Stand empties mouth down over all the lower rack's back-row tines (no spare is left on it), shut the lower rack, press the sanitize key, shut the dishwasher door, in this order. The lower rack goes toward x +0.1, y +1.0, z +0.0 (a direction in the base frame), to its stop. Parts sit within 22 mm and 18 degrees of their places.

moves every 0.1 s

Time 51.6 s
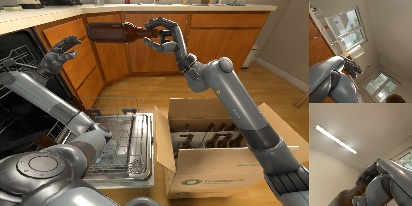C542 R497520355403491524520415549021t516528623i525567624m506563624r486542557e587586270 L420534374595469493504533406083t517504624i528404625m506403624r487460567e444600313 E524542

L530458480519516497500
L530461481518515498500
L523471486514512499500
Rt506529489i499483495 L515481491509508499500
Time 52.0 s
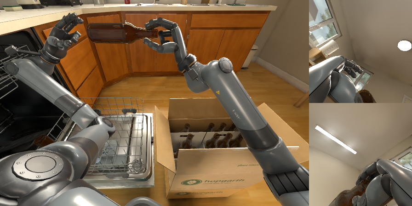C542 R497520355403491524520415549021t516528623i525567624m506563624r486542557e586586270 L431519365590472466487556418083t517504624i528404625m506403624r487460567e448595318 E524542

L507491496504503499500
L502496498
hold
R500499499
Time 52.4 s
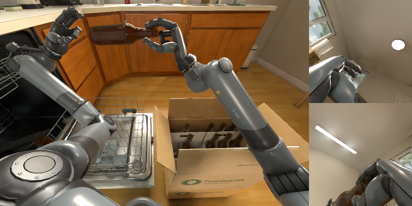C542 R497520355403491524520415549020t518528623i525567625m506563624r486542557e586586270 L433516364589473463485559421083t517504624i528404625m506403624r487460567e449594319 E524542

L500500500
hold
hold
R500499499 L500501500
